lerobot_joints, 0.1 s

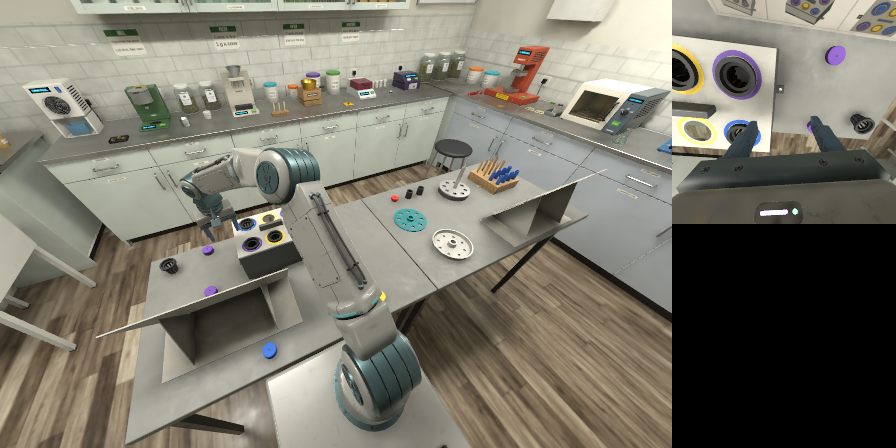R joints -5 48 32 76 -30 57 30, 653 244 1041, 12 2 -99, -19 98 0, 75. Torso joints 609. Base. Camera -3 116 1622, 64 -30 -71, -42 -91 0
{"j1.pos": -4.6, "j2.pos": 47.9, "j3.pos": 31.6, "j4.pos": 75.9, "j5.pos": -29.9, "j6.pos": 57.0, "j7.pos": 30.2, "grip.pos": 69, "t1.pos": 608.6, "forward.pos": 0.0, "left.pos": 0.0, "turn_left.pos": 0.0}

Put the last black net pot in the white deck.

{"j1.pos": -9.2, "j2.pos": 51.2, "j3.pos": 31.5, "j4.pos": 72.8, "j5.pos": -34.8, "j6.pos": 52.2, "j7.pos": 32.2, "grip.pos": 69, "t1.pos": 609.4, "forward.pos": 0.0, "left.pos": 0.0, "turn_left.pos": 0.0}
